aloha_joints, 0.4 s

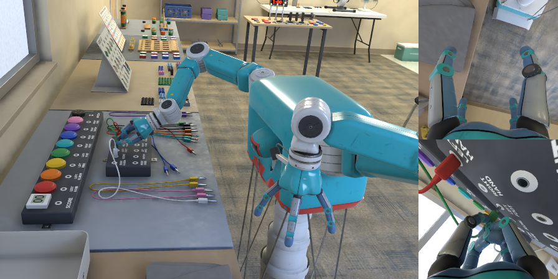R joints 82 77 -100 122 6 -50 16, 563 -310 857, 87 7 -49, -8 100 1, 8, tips 0 -6 123, -12 0 96, 0 15 124, 17 0 76. L joints 94 129 -68 131 -59 100 -94, 233 458 1025, 0 0 -100, -50 -87 0, 126, tips 0 73 123, 73 0 123, 0 -73 123, -73 0 123. Torso joints 342. Base. Camera 577 1105 1506, -22 -89 -41, -98 21 6
[1.643, 2.255, -1.184, 2.291, -1.025, 1.739, -1.636, 1.00, 0.000, 0.073, 0.123, 0.073, 0.000, 0.123, 0.000, -0.073, 0.123, -0.073, 0.000, 0.123, 1.430, 1.350, -1.752, 2.126, 0.112, -0.870, 0.281, 0.06, 0.000, -0.006, 0.123, -0.012, 0.000, 0.096, 0.000, 0.015, 0.124, 0.017, 0.000, 0.076, 0.342, 0.000, 0.000, 0.000]

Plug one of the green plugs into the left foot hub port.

[1.643, 2.255, -1.183, 2.291, -1.024, 1.740, -1.636, 1.00, 0.000, 0.073, 0.123, 0.073, 0.000, 0.123, 0.000, -0.073, 0.123, -0.073, 0.000, 0.123, 1.428, 1.346, -1.754, 2.123, 0.113, -0.869, 0.281, 0.25, 0.000, -0.029, 0.126, -0.018, 0.000, 0.084, 0.000, 0.017, 0.121, 0.017, 0.000, 0.080, 0.341, 0.000, 0.000, 0.000]
